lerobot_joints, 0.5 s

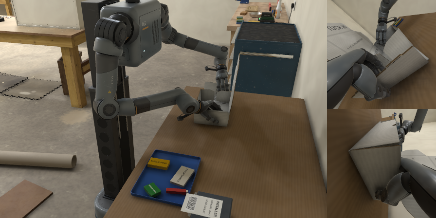R joints -8 17 -48 108 22 -29 -70, 432 68 34, 68 20 -70, -10 98 17, 9, tips 16 33 123, 24 58 123, 6 59 123, -14 60 121. L joints -15 54 2 87 119 -72 -107, 388 387 35, 25 -35 -90, -19 90 -40, 41, tips 16 -18 124, 26 -75 125, 6 -75 124, -15 -75 121. Torso joints 728. Base. Camera 660 -1161 741, -34 82 -47, 93 37 -2
{"right_j1.pos": -7.5, "right_j2.pos": 16.8, "right_j3.pos": -48.2, "right_j4.pos": 107.9, "right_j5.pos": 22.5, "right_j6.pos": -29.0, "right_j7.pos": -69.8, "right_grip.pos": 9, "right_thumb_x.pos": 15.8, "right_thumb_y.pos": 32.9, "right_thumb_z.pos": 122.8, "right_index_x.pos": 24.5, "right_index_y.pos": 57.7, "right_index_z.pos": 123.2, "right_middle_x.pos": 5.6, "right_middle_y.pos": 58.6, "right_middle_z.pos": 123.4, "right_ring_x.pos": -13.7, "right_ring_y.pos": 60.0, "right_ring_z.pos": 121.0, "left_j1.pos": -14.9, "left_j2.pos": 54.1, "left_j3.pos": 2.2, "left_j4.pos": 87.4, "left_j5.pos": 119.2, "left_j6.pos": -72.4, "left_j7.pos": -106.5, "left_grip.pos": 43, "left_thumb_x.pos": 16.4, "left_thumb_y.pos": -17.6, "left_thumb_z.pos": 123.8, "left_index_x.pos": 26.1, "left_index_y.pos": -75.0, "left_index_z.pos": 124.7, "left_middle_x.pos": 5.6, "left_middle_y.pos": -74.9, "left_middle_z.pos": 124.3, "left_ring_x.pos": -15.1, "left_ring_y.pos": -75.1, "left_ring_z.pos": 120.8, "t1.pos": 728.4, "forward.pos": 0.0, "left.pos": 0.0, "turn_left.pos": 0.0}

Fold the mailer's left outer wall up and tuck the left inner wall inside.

{"right_j1.pos": -7.1, "right_j2.pos": 17.5, "right_j3.pos": -48.6, "right_j4.pos": 106.6, "right_j5.pos": 23.6, "right_j6.pos": -26.8, "right_j7.pos": -71.0, "right_grip.pos": 0, "right_thumb_x.pos": 17.2, "right_thumb_y.pos": 40.4, "right_thumb_z.pos": 121.5, "right_index_x.pos": 24.4, "right_index_y.pos": 57.8, "right_index_z.pos": 123.2, "right_middle_x.pos": 5.6, "right_middle_y.pos": 58.7, "right_middle_z.pos": 123.4, "right_ring_x.pos": -13.8, "right_ring_y.pos": 58.4, "right_ring_z.pos": 120.5, "left_j1.pos": -19.3, "left_j2.pos": 56.4, "left_j3.pos": 4.4, "left_j4.pos": 99.3, "left_j5.pos": 119.2, "left_j6.pos": -67.3, "left_j7.pos": -99.0, "left_grip.pos": 32, "left_thumb_x.pos": 17.6, "left_thumb_y.pos": -21.7, "left_thumb_z.pos": 122.9, "left_index_x.pos": 26.1, "left_index_y.pos": -75.0, "left_index_z.pos": 124.9, "left_middle_x.pos": 5.6, "left_middle_y.pos": -74.5, "left_middle_z.pos": 124.5, "left_ring_x.pos": -15.3, "left_ring_y.pos": -75.1, "left_ring_z.pos": 120.8, "t1.pos": 728.9, "forward.pos": 0.0, "left.pos": 0.0, "turn_left.pos": 0.0}
